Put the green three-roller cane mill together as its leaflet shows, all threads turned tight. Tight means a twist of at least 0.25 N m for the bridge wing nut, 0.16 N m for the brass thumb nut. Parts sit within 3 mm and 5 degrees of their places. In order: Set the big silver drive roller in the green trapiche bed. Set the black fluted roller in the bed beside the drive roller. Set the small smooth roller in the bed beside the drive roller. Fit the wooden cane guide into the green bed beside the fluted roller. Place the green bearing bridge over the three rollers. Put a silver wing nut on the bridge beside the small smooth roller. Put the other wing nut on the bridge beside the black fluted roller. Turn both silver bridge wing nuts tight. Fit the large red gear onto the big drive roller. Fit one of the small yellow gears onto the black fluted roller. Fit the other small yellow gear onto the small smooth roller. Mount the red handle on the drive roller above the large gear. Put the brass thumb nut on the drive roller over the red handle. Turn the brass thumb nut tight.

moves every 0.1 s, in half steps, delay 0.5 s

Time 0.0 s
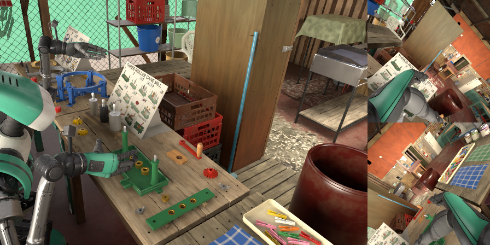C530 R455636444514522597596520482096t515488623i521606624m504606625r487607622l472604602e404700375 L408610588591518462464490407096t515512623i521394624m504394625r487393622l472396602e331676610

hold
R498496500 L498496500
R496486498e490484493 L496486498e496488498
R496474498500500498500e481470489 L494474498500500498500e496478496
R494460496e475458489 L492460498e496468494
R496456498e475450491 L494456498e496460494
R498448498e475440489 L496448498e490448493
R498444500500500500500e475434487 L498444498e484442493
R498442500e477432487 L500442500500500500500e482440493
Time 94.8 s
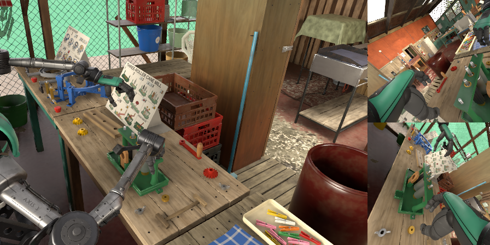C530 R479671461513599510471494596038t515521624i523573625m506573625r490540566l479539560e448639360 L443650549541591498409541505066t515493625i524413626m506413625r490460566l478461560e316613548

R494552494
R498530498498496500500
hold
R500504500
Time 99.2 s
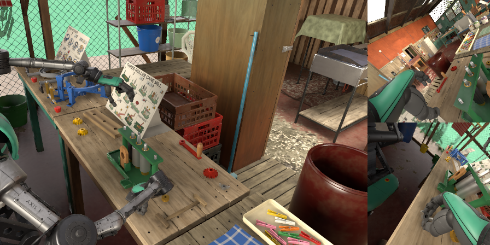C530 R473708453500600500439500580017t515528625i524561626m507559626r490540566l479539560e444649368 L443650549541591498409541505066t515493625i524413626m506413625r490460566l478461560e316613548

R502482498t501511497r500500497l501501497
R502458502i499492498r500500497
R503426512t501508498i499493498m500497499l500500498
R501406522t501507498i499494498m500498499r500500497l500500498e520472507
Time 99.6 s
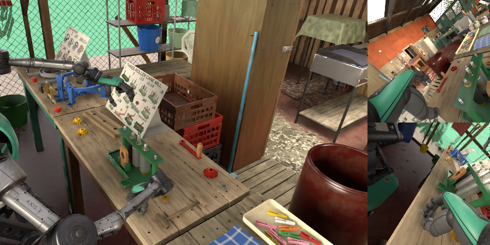C530 R473708453500600500439500580014t515531624i524561625m507559625r490540565l479539558e444649368 L443650549541591498409541505066t515493625i524413626m506413625r490460566l478461560e316613548

R502398538l500500498e525470523
R505398550r500501497l500501498
R510402560l500501498
R514406567
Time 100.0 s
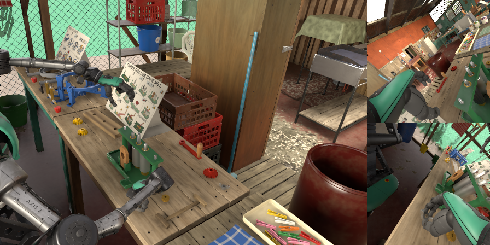C530 R473701454500600500439500580014t515531624i524561626m506559625r490540561l479540555e445647367 L443650549541591498409541505066t515493625i524413626m506413625r490460566l478461560e316613548

R519414577r500501499l500501499
R521424585500502500500
R523442587
R525460583t501509498i498494498r499501499
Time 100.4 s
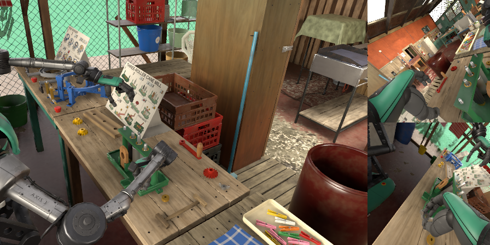C530 R475677464500600500439500579014t515531624i524561626m506559624r490541558l478541552e451641374 L443650549541591498409541505066t515493625i524413626m506413625r490460566l478461560e316612548

R520484565t502510498i498493498l500500499
R515504543t502511497m500497499
R507520520r500501499
R502524504t501509498m500498500
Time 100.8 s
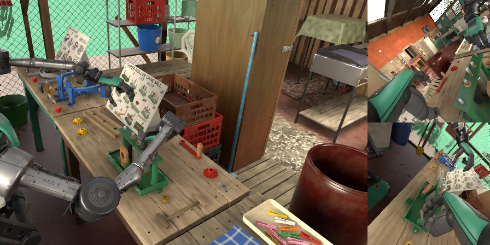C530 R479664479500600500440500580014t515531624i524561626m506559624r490542557l478541552e455634393 L443650549541591498409541505066t515493625i524413626m506413625r490460566l478461560e316612548

R500520498t501507499i499493498
hold
Rt501507498
Ri499494498m500499499
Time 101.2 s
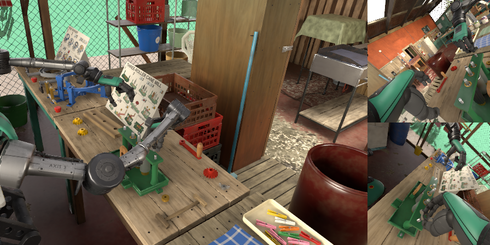C530 R483664490500600499440500580014t515531624i523562626m506559625r490543556l478541551e454630405 L443650549541591498409541505066t515493625i524413626m506413625r490460566l478461560e316612548

hold
hold
hold
R502506498502500502500
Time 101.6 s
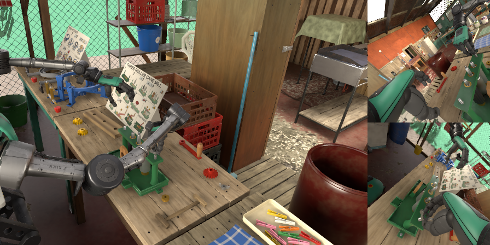C530 R483667489500600500440500580014t515530625i524561626m506558625r490543556l478541551e454631405 L443650549541591498409541505066t515493625i524413626m506413625r490460566l478461560e316612548

R502514496
R502516494502500502500
R502508496
R502504500
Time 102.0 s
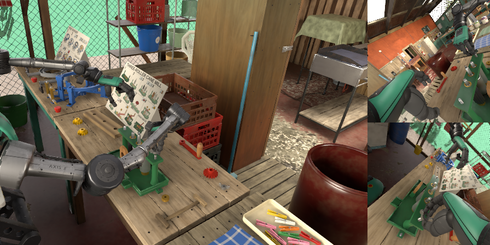C530 R483667489500600500440500580014t515530624i524561626m506559625r490543556l478541551e454631405 L443650549541591498409541505066t515493625i524413626m506413625r490460566l478461560e316612548

R500502502
R498502502
R496502500
R498504500
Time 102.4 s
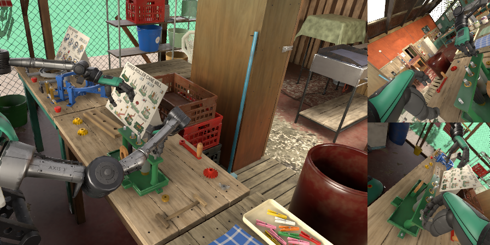C530 R483669489499600501440498580014t515530624i524561626m506559625r490543556l478541551e454633404 L443650549541591498409541505066t515493625i524413626m506413625r490460566l478461560e316613548

hold
R500502500
hold
hold
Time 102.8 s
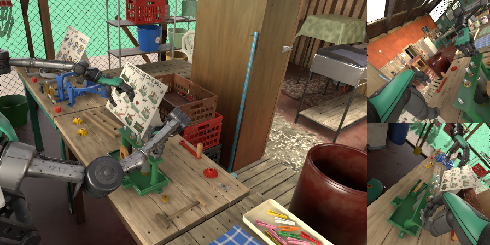C530 R483670489499600501440498580015t515530624i524561626m506559625r490543556l478541551e454633404 L443650549541591498409541505066t515493625i524413626m506413625r490460566l478461560e316612548

hold
hold
R500506500
R500512500502508500500
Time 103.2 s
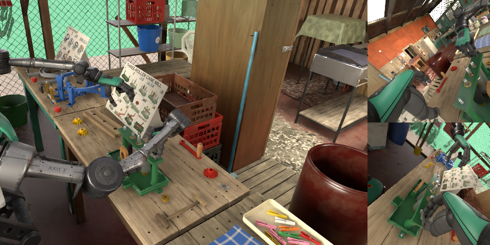C530 R483670489499600501440498580014t515530624i524561626m506559625r490543556l478541551e454633404 L443650549541591498409541505066t515493625i524413626m506413625r490460566l478461560e316612548

R500512500502546500500
R500504500500588500500t501509498e501534418
R500504500500610500500t502511497i499494498
R500504500502610498500t503512497i499493498m500498500
R498502502504574498500t504512497
R498502504502532500500
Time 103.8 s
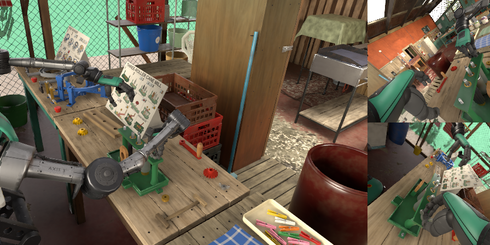C530 R483672489499600502444498583014t515530624i524560625m506558624r490543556l478541551e453636400 L443650549541591498409541505066t515493625i524413626m506413625r490460566l478461560e316612548

Rt505511497
hold
Rt505510498i499495498
Rt502504500i499498500m500500499
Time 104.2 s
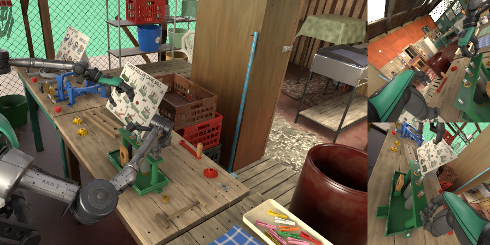C530 R483672488500600502513498599013t513531624i524560625m506558625r490543556l478541551e452640386 L443649548541591498409541505066t515493625i524413626m506413625r490460566l478461560e316612548

R498502502t500499500i500501500m500501500
Ri500502500m500502500
Rt500499500i500502500m500502501
Rt501498500i500503500m500503500
R500500500t501496500i500506500m500506500r500499501l500500501
Rt503493500i500508500m500510500r500498503l500499504
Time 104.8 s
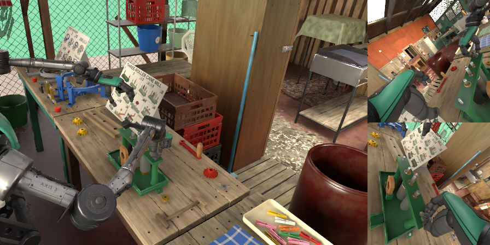C530 R483672488500600502519498598015t512529624i524560626m506558624r490543556l478541551e452641386 L443649549541591498409541505066t515493625i524413626m506413625r490460566l478461560e316612548

Rr500499503l500499503
Rt502498500i500504500r500498506l501498506
R500496500t501502500m500502500r500500504l501500503
R500480500r500499503l500501503
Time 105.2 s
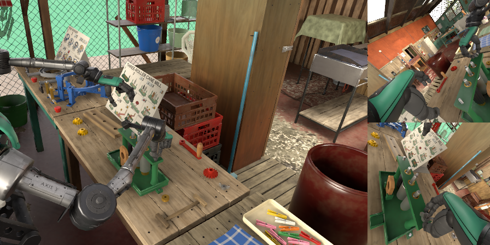C530 R483672489500600502519498598023t512525624i524565625m506563625r490543557l478541551e452641386 L443650549541591498409541505066t515493625i524413626m506413625r490460566l478461560e316612548

R500460500t500499500i500502500m500503500r500500502l500500502
R514450493i500503500m500504500r500500502
R531454484t500497500r500500502
R560472466506504496500r500500502l501500501
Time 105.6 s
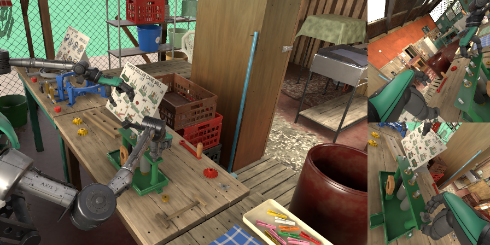C530 R483672489500600502519498598032t515522624i524570625m506570625r490541562l478540557e452641386 L443650549541591498409541505066t515493625i524413626m506413625r490460566l478461560e316612548

R583494451511508489500l501500501
R592516438523514481500
R590530434532518472500
R582544431536524468500
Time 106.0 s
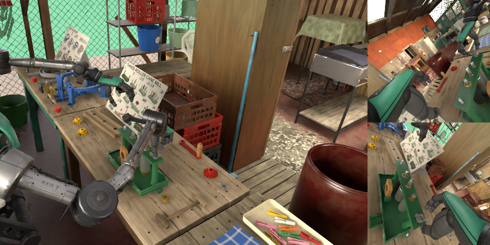C530 R486664487500600502519498598037t514521624i524573625m506573625r490541564l478540558e454637387 L443650549541591498409541505066t515493625i524413626m506413625r490460566l478461560e316612548

R576552429536526470500
R566564428535528478500
R560572428533528488500
R550576431530526500500
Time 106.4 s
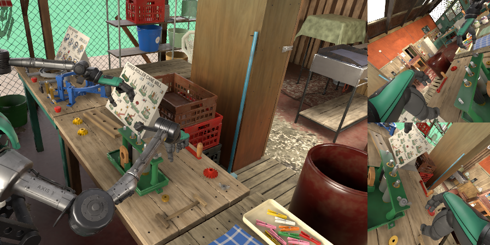C530 R504665476514598516527481594038t515520624i524573625m506574625r490541566l479540559e452639374 L443650549541591498409541505066t515493625i524413626m506413625r490460566l478461560e316612548

R540574433525524509500
R527558444517518511500
R516540459511514509500
R509520477504508506500
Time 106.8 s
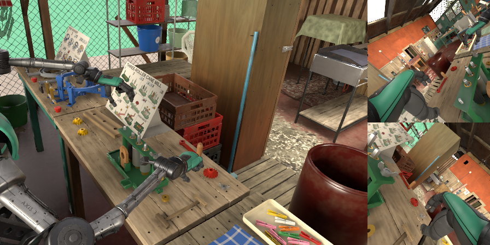C530 R519677462534588534539454580038t515520624i524573625m506574625r490541566l479540559e443645359 L443650549541591498409541505066t515493625i524413626m506413625r490460566l478461560e316612548

hold
R500500498500500500500
hold
hold
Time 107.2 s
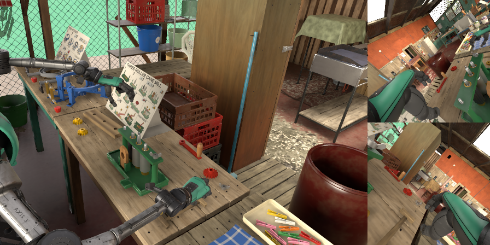C530 R525689450533585541553447566038t515520624i524573625m506574625r490541566l479540559e440646355 L443650549541591498409541505066t515493625i524413626m506413625r490460566l478461560e316612548

hold
hold
R500500502
hold
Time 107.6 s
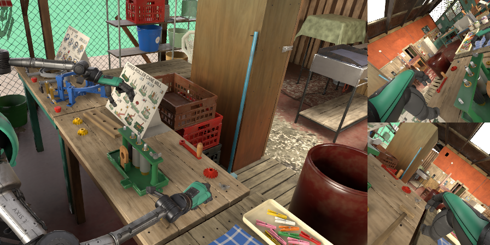C530 R525690449533585541553447566038t515520624i524573625m506574625r490541566l479540559e439646354 L443650549541591498409541505066t515493625i524413626m506413625r490460566l478461560e316612548

R498500502
hold
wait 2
B501499502
B507498509
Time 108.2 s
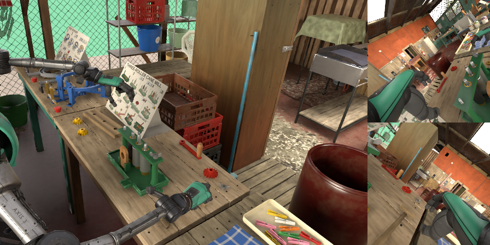C530 R525690450533585542553447566038t515520624i524573625m506574625r490541566l479540559e439646354 L443650549541591498409541505066t515493625i524413626m506413625r490460566l478461560e316612548

B516497519
B526497529
B532496536
B536495541
B536495542
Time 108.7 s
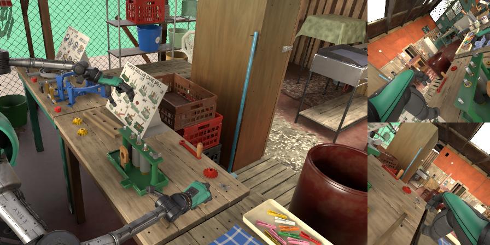C530 R525690452533585542553447566038t515520624i524573625m506574625r490541566l479540559e441647356 L442649550541591498409541504066t515493625i524413626m506413625r490460566l478461560e316612548

B533496540
B528496533
B521497525
B513498515
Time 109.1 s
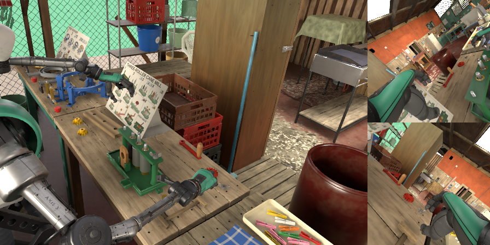C530 R533690475528585545546447571038t515520624i524573625m506574625r490541566l479540559e458647371 L441650565541591502409541495066t515493625i524413626m506413625r490460566l478461560e315612550

hold
hold
hold
hold
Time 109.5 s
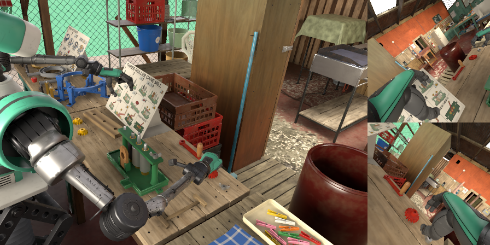C530 R538690499524585547539447575038t515520624i524573625m506574625r490541566l479540559e473647388 L438650579540591506410541486066t515493625i524413626m506413625r490460566l478461560e314612552

hold
hold
hold
hold
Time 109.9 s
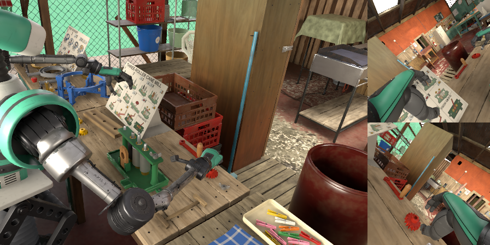C530 R538690501523585548538447576038t515520624i524573625m506574625r490541566l479540559e475646390 L436649580541591507410541485066t515493625i524413626m506413625r490460566l478461560e314612552

R514502493490502507500
R531506486479506513500
R549506479465512520500
R558508472457514525500
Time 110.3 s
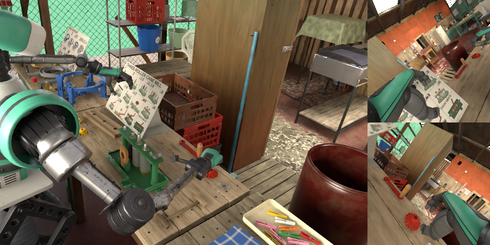C530 R538690501523585547538447576038t515520624i524573625m506574625r490541566l479540559e475647390 L437650580540591507410541485066t515493625i524413626m506413625r490460566l478461560e314612552

R562508468455516525500
R556508469457516523500
R543508477465514518500
R527508486475510512500
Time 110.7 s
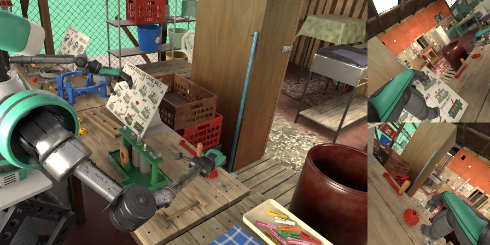C530 R545692497516594531547465581038t515520624i524573625m506574625r490541566l479540559e477645393 L437650580540591507410541485066t515493625i524413626m506413625r490460566l478461560e314612552

R512514493486504505500
R502518496
R500514498
R500506500
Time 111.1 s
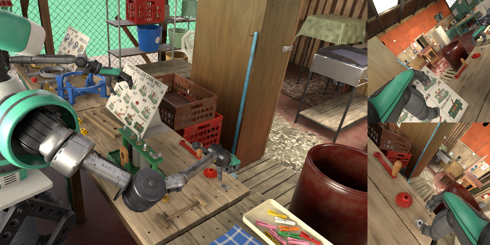C530 R554694491503600506558493581038t515520624i524573625m506574625r490541566l479540559e482640407 L437650580540591507410541485066t515493625i524413626m506413625r490460566l478461560e314612552

hold
hold
hold
hold
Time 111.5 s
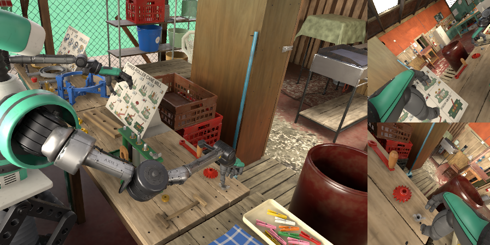C530 R555697490500600500559500581038t515520624i524573625m506574625r490541566l479540559e482640411 L437650580540591507410541485066t515493625i524413626m506413625r490460566l478461560e314612552

hold
hold
hold
R502500500
hold
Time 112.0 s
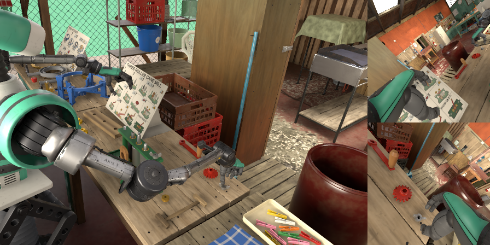C530 R555697490500600500559500581038t515520624i524573625m506574625r490541566l479540559e482640411 L437650580540591507410541485066t515493625i524413626m506413625r490460566l478461560e314612552

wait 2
R498514504500498500500
R496530506500496500500
R496540506
R498542506500498500500
R500536502
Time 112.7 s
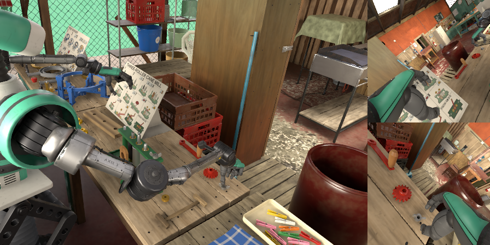C530 R556698490500600500559500581038t515520624i524573625m506574625r490541566l479540559e482640412 L437650580540591507410541485066t515493625i524413626m506413625r490460566l478461560e314612552

R498526502
R500512500
hold
hold
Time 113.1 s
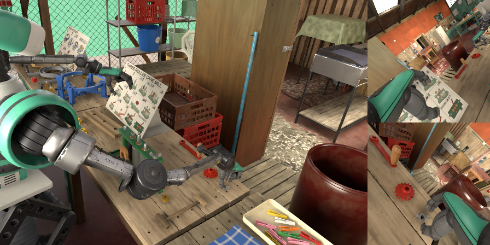C530 R555705491500600500558500582038t515520624i524573625m506574625r490541566l479540559e481641416 L437650580540591507410541485066t515493625i524413626m506413625r490460566l478461560e314612552

hold
R500500498
hold
hold
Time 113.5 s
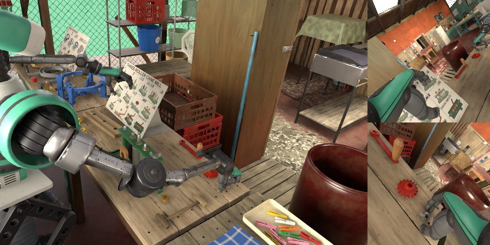C530 R555708491500600500557500582038t515520624i524573625m506574625r490541566l479540559e481642418 L437650580540591507410541485066t515493625i524413626m506413625r490460566l478461560e314612552

hold
Rt500505500i500495500m500496500
hold
Rt500505500i500495500m500496500
Rt500504500i500495500m500496500
Rt500504500i500495500m500496500
Rt500504500i500495500m500496500
Rt500504500i500495500m500496500
Rt500504500i500495500m500496500
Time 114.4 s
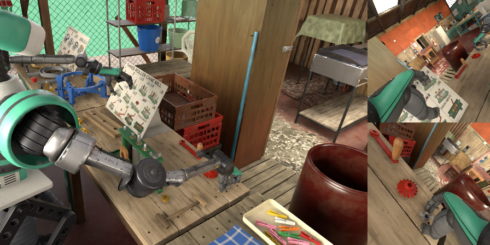C530 R555708491500600500557500582030t515524624i524569625m506570625r490541566l479540559e481642417 L437650580540591507410541485066t515493625i524413626m506413625r490460566l478461560e314612552

Rt500504500i500495500m500496500
Rt500499500i499500500m500496500
Rm501496500
Rm501496500
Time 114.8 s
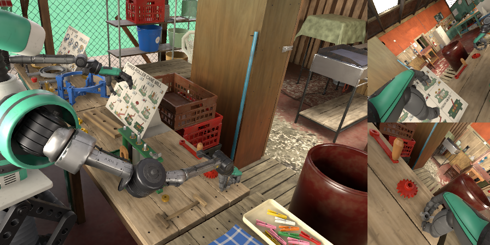C530 R555708491500600500557500582021t515528624i524564625m506566625r490541566l479540559e481642417 L437650580540591507410541485066t515493625i524413626m506413625r490460566l478461560e314612552

Rt501504499i500497499m501500500
Rt501509498i500495499m500499499r500500499l500500499
Rt501514497i500493498m499498498r500500497l500500497
Rt501512497m499496498
